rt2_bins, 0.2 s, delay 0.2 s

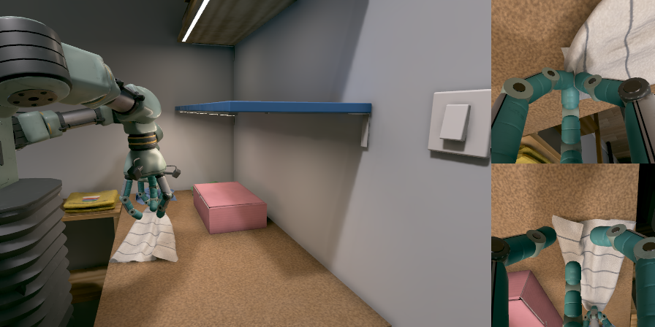R 474 -110 151, 6 5 -100, -78 63 -2, 39, tips 0 -27 146, 24 14 146, -24 14 146. L 461 180 73, 3 6 -100, 9 -99 -6, 0, tips 0 10 144, 8 -2 144, -2 -4 142. Base. Camera 529 -835 385, 23 96 -17, 97 -23 1

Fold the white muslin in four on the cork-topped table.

0 130 135 120 123 130 137 167 128 127 128 130 129 128 127 129 128 129 146 119 128 130 128 234 128 128 128 128 128 128 128 128 128 128 128 128
